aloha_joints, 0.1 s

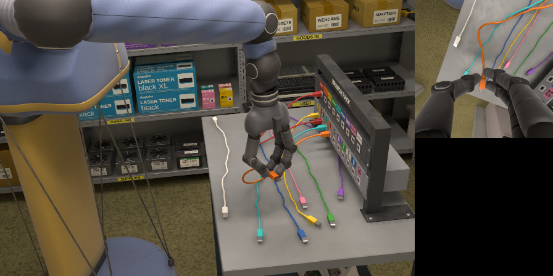R joints 111 51 -118 110 -73 5 104, 733 -347 151, 6 0 -100, 73 68 4, 6, tips 0 -17 176, 15 7 178, -15 14 178. Torso joints 778. Base. Camera 882 -1336 802, -25 83 -49, 96 25 -7
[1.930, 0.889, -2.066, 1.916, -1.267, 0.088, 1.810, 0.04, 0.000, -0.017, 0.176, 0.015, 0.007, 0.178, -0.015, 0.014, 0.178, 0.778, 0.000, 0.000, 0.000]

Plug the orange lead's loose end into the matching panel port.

[1.941, 0.853, -2.034, 1.972, -1.267, 0.110, 1.775, 0.00, 0.000, -0.008, 0.173, 0.015, -0.002, 0.174, -0.015, 0.007, 0.175, 0.778, 0.000, 0.000, 0.000]
